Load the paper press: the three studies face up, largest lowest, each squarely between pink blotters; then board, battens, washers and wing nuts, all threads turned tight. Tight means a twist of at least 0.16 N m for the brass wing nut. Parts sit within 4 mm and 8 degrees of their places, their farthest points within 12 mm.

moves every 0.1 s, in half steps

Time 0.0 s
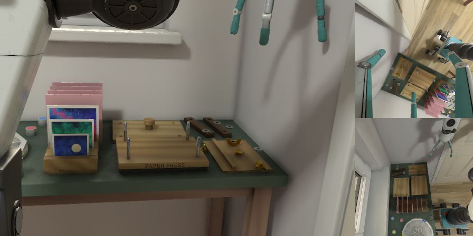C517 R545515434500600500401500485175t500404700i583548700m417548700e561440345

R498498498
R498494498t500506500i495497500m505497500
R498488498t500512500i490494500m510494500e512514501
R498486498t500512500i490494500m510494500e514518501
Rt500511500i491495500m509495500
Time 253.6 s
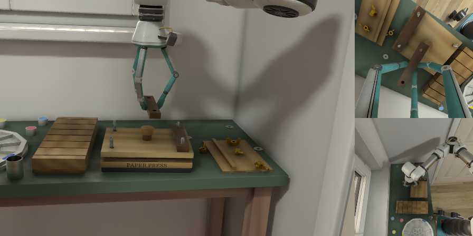C517 R486566487501600500401501483025t500475699i515509698m488509698e543492414

R406502421498510502500
R407506423498508500500
R415512428498506500500
R423516434498504500500
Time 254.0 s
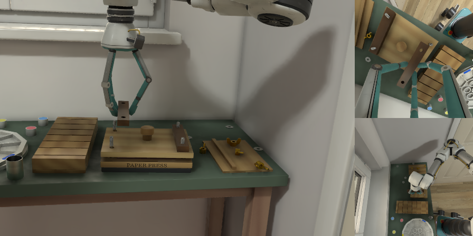C517 R469567472501600500401501489025t500475699i515509698m488509698e541496416

R440514449500504502500e490516505
R457510463
R475506480
R489502489
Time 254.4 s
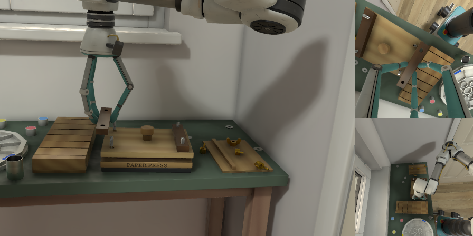C517 R461569465500600500400500491025t500475699i515509698m488509698e539499417

hold
hold
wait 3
R500500500
hold
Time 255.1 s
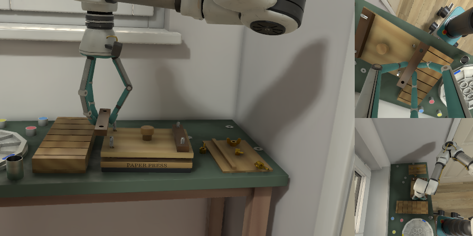C517 R461570465500600500400500491025t500475699i515509698m488509698e539499417

hold
hold
R502498500500500498500
R508498501498502496500
R520500501499502492500
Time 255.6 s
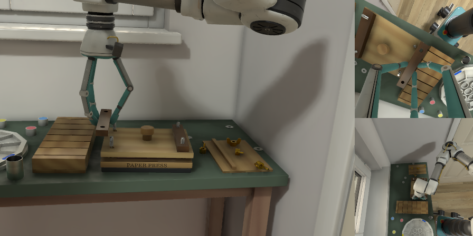C517 R461570465500600500400500491025t500475699i515509698m488509698e539499417

R526504502499502492500
R522508502
R514510501500500496500
R504514500
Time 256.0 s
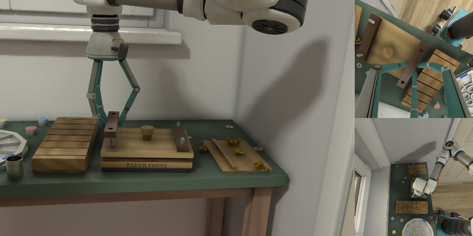C517 R465571465504600499400504492025t500475699i515509698m488509698e539498416

R500516498500500498500
R498520498
R498524498
R498526498
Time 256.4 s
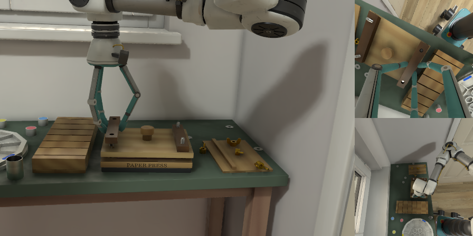C517 R466575465505600499400505492025t500475699i515509698m488509698e539500416

R498522498
R498516498
R498508500
hold
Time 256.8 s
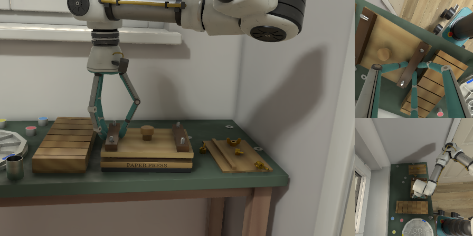C517 R466579465505600499400505492025t500475699i515509698m488509698e538501416

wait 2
Rt500507498i500497499m501495499
Rt500501500i500500501m500500501
Rt500499500i501500500m499500500
Rt500499500i502501500m498501500
Rt500498500i503501500m497501500
Rt500498500i503501500m497501500
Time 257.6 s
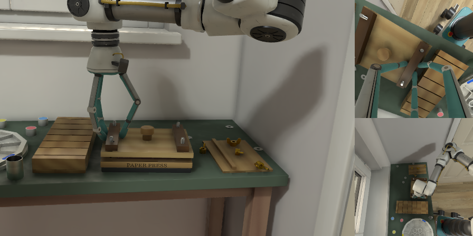C517 R466579466505600499400505492030t500472700i516510698m486511698e538501416

Rt500494500i508504501m489504501
Rt500496500i508504501
Rt500499500i507504501m491504501
Rt500502500m494503501
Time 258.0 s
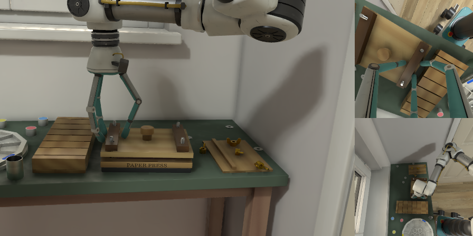C517 R466579465505600499400505492045t500468700i524514699m477514699e538501416

Ri502501500m495502501
Rm495502501
hold
Rm496501501
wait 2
R498492498
R498480498
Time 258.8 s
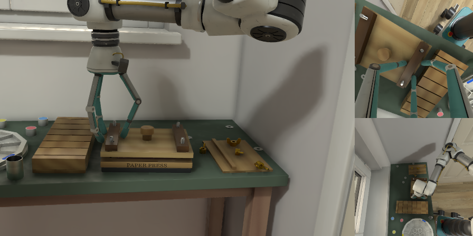C517 R466579465505600499400505492049t500470700i526515699m473515700e538501416

R503462508500504500500t500506500i496497500m505498500
R516444525500512500500t500511500i491494500m512494499
R536444551502526500500t500506500i491494500
R558456580502542502500t500505499i494497499m506497499
